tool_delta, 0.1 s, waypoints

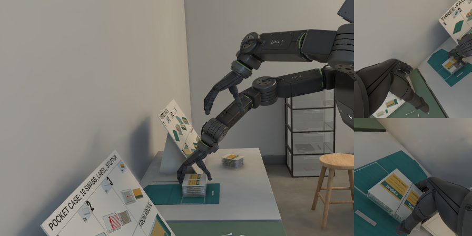R 31 500 1331, 6 100 0, -99 6 10, 81, tips 13 -15 101, 17 92 103, 3 94 103, -11 94 99, -24 92 83. L 128 207 1118, 0 100 0, 99 0 -15, 81, tips 13 10 103, 18 -89 104, 3 -90 105, -11 -90 102, -24 -88 86. Base. Camera 532, -1 19 98, 100 7 0

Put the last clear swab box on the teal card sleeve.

R499488471t500500500i500503498m500500500r500500500l500500500 L500499500500500500500
